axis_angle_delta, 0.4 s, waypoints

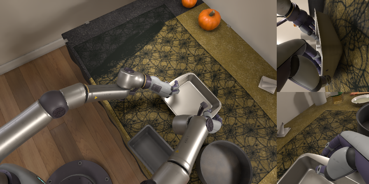R 826 -298 39, 74 19 -65, 10 -98 -17, 3, tips 17 41 137, 24 66 138, 5 55 135, -12 58 134. L 813 -78 45, 81 -16 -57, 9 98 -15, 11, tips 18 -36 136, 24 -64 138, 6 -64 138, -12 -58 134. Camera 398 -170 861, 32 22 -92, 64 -77 4

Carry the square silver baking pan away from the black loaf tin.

right position: -0.2 -0.1 3.1; rotation: -0.47 -0.88 0.02 1.8; gripper: 0.0; thumb: 0.1 1.8 -0.7; index: -0.1 -1.1 -0.4; middle: 0.0 0.0 0.0; ring: 0.0 -0.1 0.0
left position: 0.0 0.0 3.0; rotation: -0.13 -0.92 0.37 1.8; gripper: 0.0; thumb: 0.0 -1.6 -0.5; index: -0.1 1.2 -0.4; middle: 0.0 0.7 -0.3; ring: 0.0 0.0 0.0
